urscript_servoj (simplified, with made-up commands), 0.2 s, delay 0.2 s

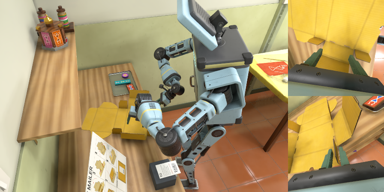R joints 72 19 -120 123 1 -95 123, 325 -43 47, 72 10 -68, 1 -99 -13, 21. L joints 77 47 -84 117 57 -83 -18, 426 198 122, 24 0 -97, -97 -2 -24, 84. Torso joints 505. Base. Camera 297 1010 1095, 7 -74 -67, -100 -9 0
right: servoj([1.2555, 0.3273, -2.0876, 2.1525, 0.0201, -1.6560, 2.1532])
right: rq_move(206)
left: servoj([1.3365, 0.8217, -1.4606, 2.0459, 0.9993, -1.4418, -0.3120])
left: rq_move(60)
set_torso([0.505])
set_base([0.000, 0.000, 0.0000])

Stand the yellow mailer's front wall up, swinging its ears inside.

right: servoj([1.2559, 0.3263, -2.0881, 2.1354, 0.0201, -1.6381, 2.1553])
right: rq_move(255)
